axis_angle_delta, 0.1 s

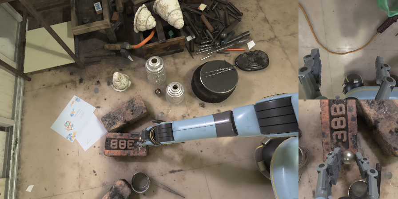R 646 -368 113, 49 -13 -86, -24 -97 0, 30. L 555 241 345, -3 0 -100, 0 -100 0, 104. Camera 548 -239 931, 4 -35 -94, -98 18 -11

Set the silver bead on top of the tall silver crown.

right position: -1.6 -1.8 4.3; rotation: 0.14 0.13 -0.98 4.3; gripper: 2.3
left position: 0.0 0.0 0.0
